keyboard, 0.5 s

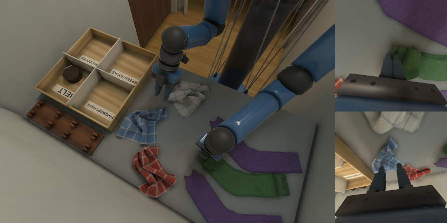R -47 586 309, -23 91 -34, 82 0 -57, 30. L 125 705 109, -3 100 3, 72 4 -69, 5. Base. Camera 731, -4 93 37, 100 4 0

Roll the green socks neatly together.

L> d9 r19 s9 i5 j5 z2
